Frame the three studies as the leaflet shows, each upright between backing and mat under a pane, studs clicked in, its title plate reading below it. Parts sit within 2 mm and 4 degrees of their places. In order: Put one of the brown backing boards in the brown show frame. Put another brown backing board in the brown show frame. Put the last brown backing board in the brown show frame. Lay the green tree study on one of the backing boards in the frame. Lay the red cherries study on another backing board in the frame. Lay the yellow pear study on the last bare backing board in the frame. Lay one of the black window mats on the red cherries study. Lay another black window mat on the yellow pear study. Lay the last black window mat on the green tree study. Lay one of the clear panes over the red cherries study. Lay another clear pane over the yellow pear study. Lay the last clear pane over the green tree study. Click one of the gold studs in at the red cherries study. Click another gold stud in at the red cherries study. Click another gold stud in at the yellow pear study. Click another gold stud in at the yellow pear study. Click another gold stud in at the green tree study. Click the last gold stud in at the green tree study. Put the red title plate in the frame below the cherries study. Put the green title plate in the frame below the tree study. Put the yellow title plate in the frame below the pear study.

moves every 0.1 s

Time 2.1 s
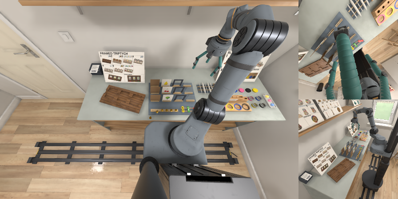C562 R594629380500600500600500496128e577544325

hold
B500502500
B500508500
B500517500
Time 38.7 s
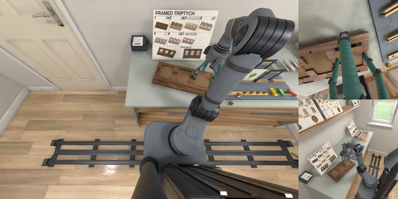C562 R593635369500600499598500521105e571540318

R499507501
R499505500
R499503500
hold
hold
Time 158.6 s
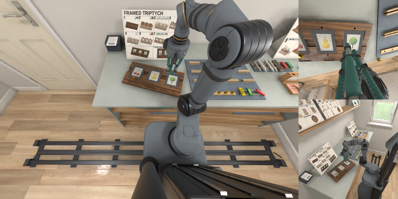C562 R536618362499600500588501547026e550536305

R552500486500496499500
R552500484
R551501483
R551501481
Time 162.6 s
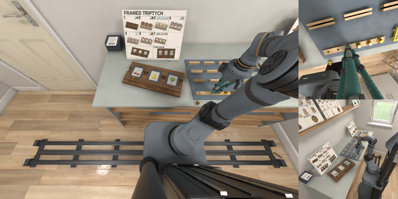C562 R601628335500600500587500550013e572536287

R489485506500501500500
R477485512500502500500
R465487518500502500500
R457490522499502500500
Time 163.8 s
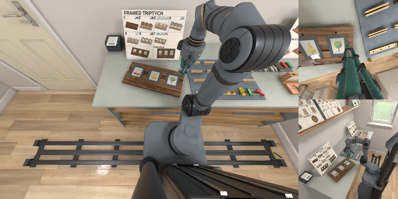C562 R548619362500600499593500537013e554536303

R452499525501504501500
R452500525501504501500
R452500525501503501500
R452501525501503500500
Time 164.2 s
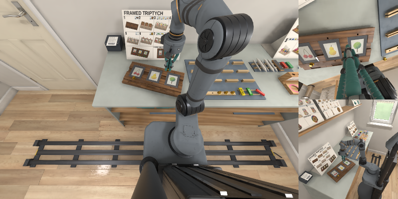C562 R527619373500600499595500532013e544537315

R453501525501504500500
R452502525501504501500
R453502525501503501500
R453503525501503501500
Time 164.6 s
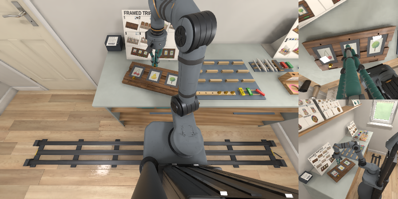C562 R506620383501600499596500527013e531541328

R454505525501503501500
R456506524501503501500
R461507521501502500500
R468507518501502500500
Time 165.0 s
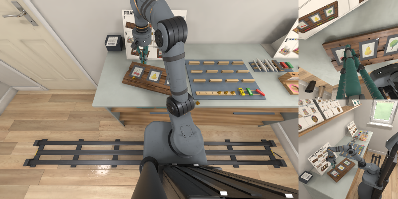C562 R488623392501600499597499523013e516549339

R477508513
R486508509501501501500
R493506505
R498503503
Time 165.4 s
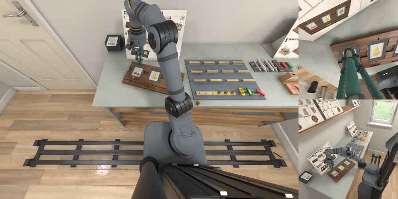C562 R483626396500600500598500522013e511554344

hold
hold
hold
R501504500
R501508500
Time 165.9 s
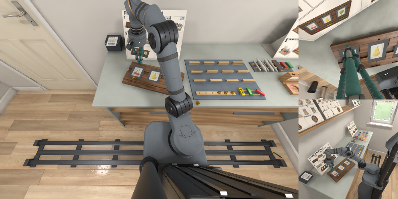C562 R483626396500600500598500522013e511554344

R500508500
R500506500
R500506500
R500506500
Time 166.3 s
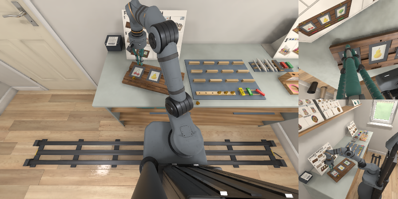C562 R483629396500600500598500522013e511554344

R500507500
R500507500
hold
hold
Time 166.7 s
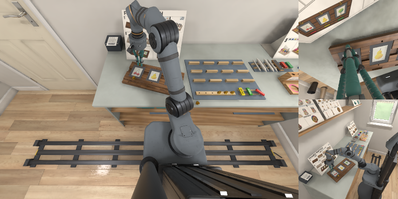C562 R483631396500600500598500522013e511554344

R500502501
R500499501
hold
R500498500
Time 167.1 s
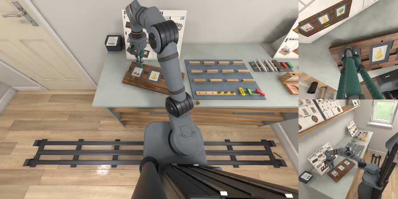C562 R483631396500600500598500522013e511554344

hold
hold
R500498500500500500514
R500498500500500500512
R500499500
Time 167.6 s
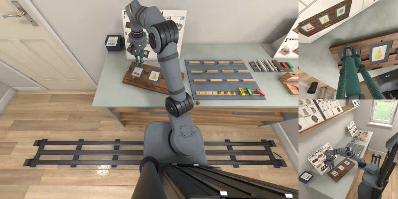C562 R483630396500600500598500522023e511554344

hold
hold
hold
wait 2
R500497500
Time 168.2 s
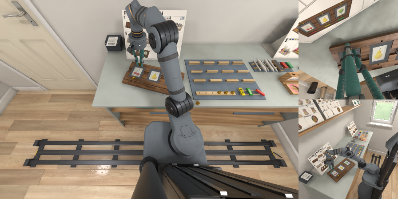C562 R483630396500600500598500522025e511554344

R500494500
R500492500
R502491499
R513488495
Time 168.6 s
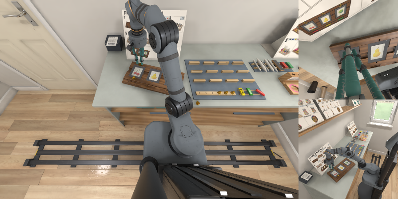C562 R483627396500600500598500522025e511553344

R525486489
R537486483
R543489479
R547492478500499500500
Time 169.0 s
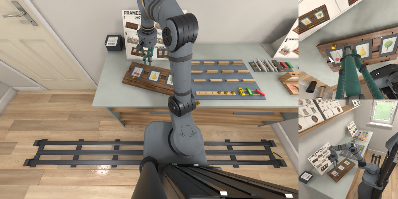C562 R499621388500600501598500522025e522545335

R548494477499497500500
R549496476499496499500
R548497477499496499500
R548497477499496499500
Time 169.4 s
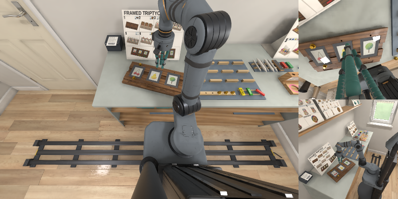C562 R520619378500600501596500528025e537539323

R549497477499496500500
R548497478499496500500
R548498478499496499500
R548499477499496499500e526498477
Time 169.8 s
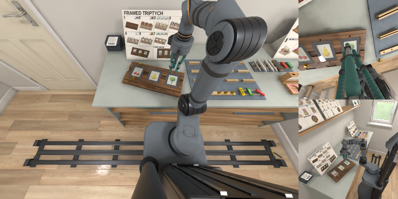C562 R541618368499600501594500533025e548537311

R548499477499496499500
R549499477499495499500
R548500478499495499500
R548501478499496499500
